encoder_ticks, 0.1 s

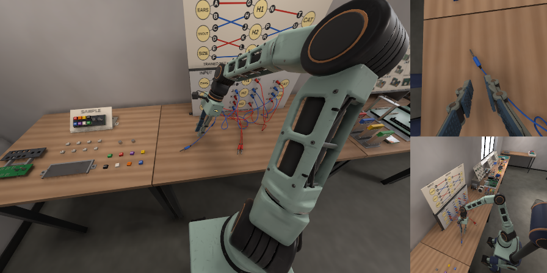R joints 41 31 51 104 0 58 -95, 478 92 116, -8 39 -92, 98 19 0, 26. Torso joints 237. Base. Head -7 47. Camera -1 125 593, 67 -9 -73, -13 -99 0
2515,2396,2625,3233,2046,2703,965,26,237,0,0,2048,1965,2586

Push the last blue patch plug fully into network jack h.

2447,2454,2630,3219,1990,2711,917,26,237,0,0,2048,1965,2585
